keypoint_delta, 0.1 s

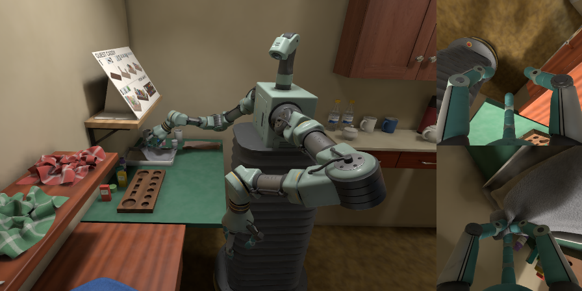R -395 612 1287, -72 70 0, 36 36 -86, 6, tips 0 -12 145, 6 6 142, -12 3 145. L 77 607 554, 0 100 0, -44 0 -90, 60, tips 0 38 146, 33 -19 146, -33 -19 146. Base. Camera 1511, 2 43 90, 100 -4 0

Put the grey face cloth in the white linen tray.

R496502500499499504502502497t500519489i482487485m527488481 L500500500502500504498500496t500500500i500500500m500500500 B500500500
